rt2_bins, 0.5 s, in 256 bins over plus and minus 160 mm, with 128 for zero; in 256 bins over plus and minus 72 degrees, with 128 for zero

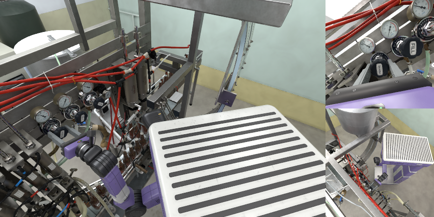R 523 607 1584, 70 71 0, 67 -66 -35, 56. Camera 23 290 2156, 68 -17 -71, -22 -97 3

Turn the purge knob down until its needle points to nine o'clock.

0 128 128 128 128 128 128 149
